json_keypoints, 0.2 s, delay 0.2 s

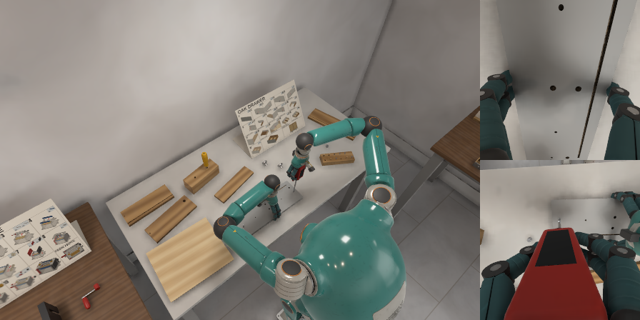R 421 -173 190, -1 0 -100, 0 100 0, 35, tips 0 -27 145, 12 24 146, -12 26 146. L 433 -13 20, 1 1 -100, 100 -3 1, 120, tips 0 71 147, 12 -66 147, -12 -66 147. Base. Camera -72 534 1403, 48 -36 -80, -62 -79 -2
{"right": {"points": [422.2, -172.7, 310.2, 421.4, -200.6, 190.3, 421.4, -145.7, 190.1], "thumb": [0.0, -27.0, 144.6], "index": [11.5, 24.5, 146.0], "middle": [-11.5, 25.6, 146.1]}, "left": {"points": [431.4, -13.7, 139.5, 502.8, -14.6, 20.5, 363.3, -10.9, 18.6], "thumb": [0.0, 71.1, 146.6], "index": [11.5, -65.7, 147.4], "middle": [-11.5, -65.6, 147.5]}, "base": [0.0, 0.0, 0.000]}

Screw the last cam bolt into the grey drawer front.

{"right": {"points": [422.1, -172.7, 308.1, 421.3, -193.3, 188.2, 421.2, -153.1, 188.1], "thumb": [0.0, 16.5, 119.8], "index": [11.5, -9.9, 130.0], "middle": [-11.5, -9.2, 131.0]}, "left": {"points": [432.7, -13.4, 137.7, 495.1, -13.9, 17.8, 370.5, -10.3, 17.7], "thumb": [0.0, 17.0, 148.6], "index": [11.5, -22.8, 148.4], "middle": [-11.5, -22.6, 148.4]}, "base": [0.1, 0.1, 0.000]}
